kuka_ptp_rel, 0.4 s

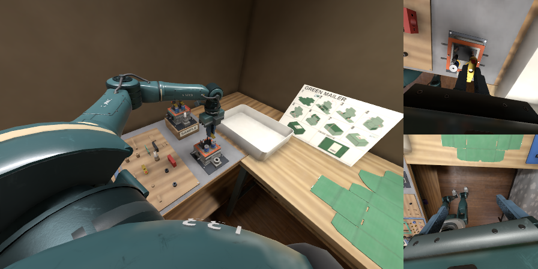R joints -13 131 40 98 -46 102 -147, 367 -310 493, 0 0 -100, 0 -100 0, 110. L joints 85 53 -96 85 -92 81 107, 513 322 145, 0 0 -100, 96 -27 -1, 15. Torso joints 478. Base. Head 38 42. Camera 95 52 583, 58 46 -67, 62 -79 0

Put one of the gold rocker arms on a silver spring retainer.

L: PTP_REL {A1 -1.80, A2 -0.58, A3 -0.39, A4 -1.11, A5 -0.78, A6 -1.92, A7 -0.33}
L: GRIP(10.9)
